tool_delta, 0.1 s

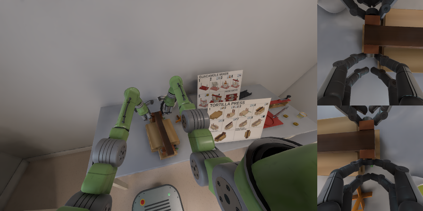R 46 638 511, -27 94 -20, -28 12 95, 19, tips 18 -20 147, 18 15 143, -18 5 141, -18 -5 141. L -78 638 471, 29 95 9, 30 0 -95, 19, tips 18 18 147, 18 -17 147, -18 -9 144, -18 9 144. Base. Camera 730, 0 74 67, 100 0 0

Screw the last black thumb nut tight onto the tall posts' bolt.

R500499497503500501485t501525488i500477491m500486492r500515492 L500500499500500500485t500489496i499515494m500505498r500495497
